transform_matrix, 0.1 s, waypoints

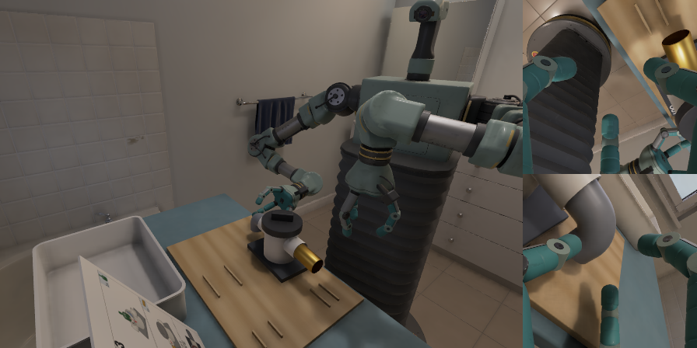R 406 -272 72, 98 -15 -10, -11 -93 36, 56, tips 0 -36 147, 31 18 147, -31 18 146. L 450 34 183, -1 0 -100, 94 -33 -1, 66, tips 0 41 147, 35 -20 147, -36 -20 147. Base. Camera 1000 179 525, -73 -56 -40, -62 78 3
right matrix: 0.143 -0.107 0.984 0.406 0.342 -0.928 -0.150 -0.272 0.929 0.358 -0.096 0.072; gripper: 0.056; thumb: 0.000 -0.036 0.147; index: 0.031 0.018 0.147; middle: -0.031 0.018 0.146
left matrix: 0.333 0.943 -0.008 0.450 0.943 -0.333 -0.002 0.034 -0.005 -0.007 -1.000 0.183; gripper: 0.066; thumb: 0.000 0.041 0.147; index: 0.035 -0.020 0.147; middle: -0.036 -0.020 0.147
base: 0.000 0.000 0.000

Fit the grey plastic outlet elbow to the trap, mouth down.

right matrix: 0.132 -0.087 0.988 0.370 0.346 -0.930 -0.128 -0.307 0.929 0.358 -0.092 0.085; gripper: 0.057
left matrix: 0.334 0.943 -0.009 0.450 0.943 -0.334 -0.007 0.034 -0.010 -0.006 -1.000 0.183; thumb: 0.000 0.040 0.147; middle: -0.036 -0.021 0.147
